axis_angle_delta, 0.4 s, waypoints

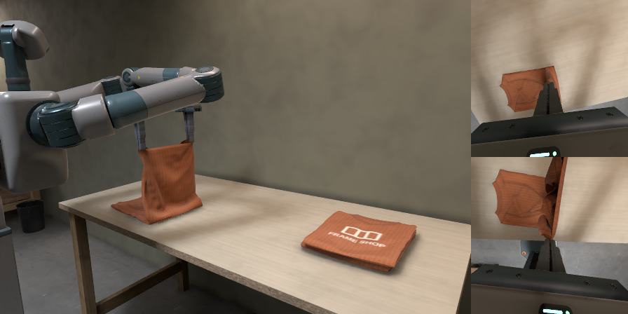R 409 -110 304, 0 -3 -100, -10 -99 3, 3. L 643 -133 303, 0 -3 -100, -10 -99 3, 2. Base. Camera -356 -1199 503, 76 62 -19, 63 -78 -3

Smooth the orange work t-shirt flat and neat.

right position: -0.2 -1.7 0.5; rotation: 0.98 0.18 -0.03 0.8; gripper: 0.0
left position: -0.2 -1.7 0.5; rotation: 1.00 -0.08 0.01 0.9; gripper: 0.0
base: 0.0 0.0 0.0
